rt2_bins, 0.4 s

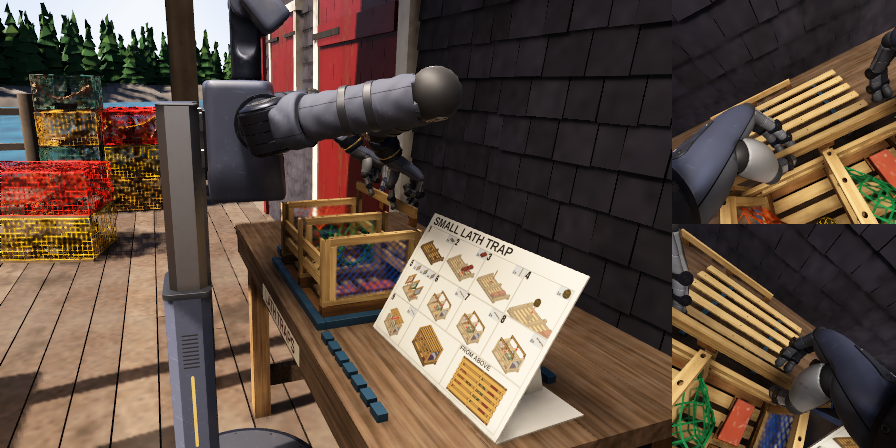R 427 -80 252, -6 7 -100, 100 7 -6, 26, tips 15 26 124, 24 67 125, 7 67 125, -10 40 66, -21 39 60. L 416 83 253, -4 -29 -96, -100 -5 5, 4, tips 15 -36 124, 24 -55 125, 6 -55 125, -10 -43 56, -22 -42 51. Base. Camera -73 -1228 545, 26 93 -27, 96 -27 2

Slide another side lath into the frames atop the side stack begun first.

0 128 128 128 128 128 128 216 128 133 128 128 123 128 128 122 128 128 128 128 128 128 128 128 128 128 128 128 128 255 128 128 128 128 128 128 128 128 128 128 128 128 128 128 128 128 128 128
